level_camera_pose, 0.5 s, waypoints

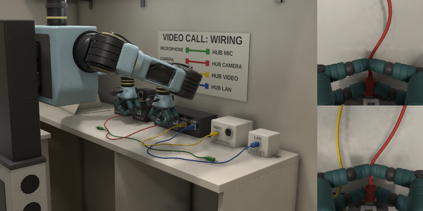R 19 407 1552, -1 100 0, -72 0 70, 0, tips 19 -5 108, 19 6 108, -19 13 108, -19 -13 107. L -132 405 1730, -1 100 0, -68 0 73, 0, tips 19 4 108, 19 -7 109, -19 -13 108, -19 13 107. Base. Camera 1297, 0 20 98, 100 0 0
R505602638499600500428500570000t500500500i500500500m500500500r500500500 L467601682499600500432500573000t500500500i500500500m500500500r500500500 B500500500

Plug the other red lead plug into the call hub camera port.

R505602638500600500428499570000t500514488i500481481m500481483r500519483 L467602683500600500432500573000t500487488i500520480m500519483r500481483
